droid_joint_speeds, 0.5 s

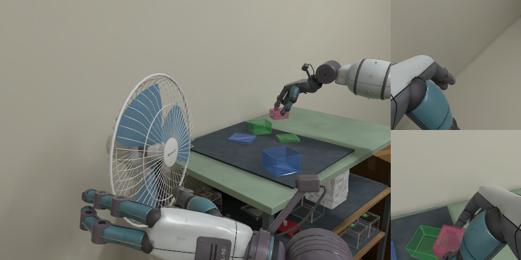R joints 111 80 -69 73 -99 46 -124, 830 -768 110, 44 38 -82, 65 -76 -1, 32, tips 23 21 154, 22 92 155, 9 55 78. L joints 54 17 16 139 7 -62 86, 713 366 283, 92 -40 -2, -39 -89 -24, 119, tips 21 14 152, 30 -130 154, 6 -130 154. Torso joints 275. Base. Camera 420 722 537, 46 -83 -32, -88 -48 -3

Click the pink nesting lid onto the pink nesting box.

[0.10, -0.12, -0.10, -0.08, -0.06, 0.00, 0.06, 0.85, 0.000, 0.000, 0.000, 0.000, 0.000, 0.000, 0.000, 0.000, 0.000, -0.01, 0.00, 0.00, 0.00, 0.00, 0.01, 0.00, 0.00, 0.000, 0.000, 0.000, 0.000, 0.000, 0.000, 0.000, 0.000, 0.000, 0.003, 0.000, 0.000, 0.000]
